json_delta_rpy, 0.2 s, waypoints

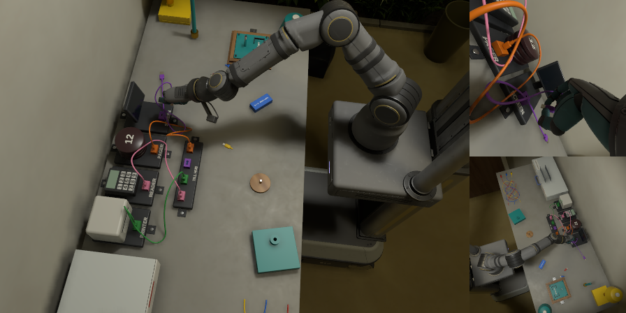R 660 -11 74, 30 -31 -90, 95 18 26, 0, tips 13 30 90, 16 47 93, 5 38 53. Base. Camera 437 622 1047, 2 -44 -90, -99 -12 4

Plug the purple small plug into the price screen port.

{"arm": {"position": {"x": -19.3, "y": -7.3, "z": 0.0}, "rotation": {"roll": 7.1, "pitch": 5.3, "yaw": -17.2}, "thumb": {"thumb_x": 3.0, "thumb_y": 11.0, "thumb_z": -4.0}, "index": {"index_x": 2.0, "index_y": -11.0, "index_z": -6.0}, "middle": {"middle_x": 0.0, "middle_y": -0.1, "middle_z": 0.0}}, "base": {"forward": 0.0, "left": 0.1, "turn_left": 0.0}}
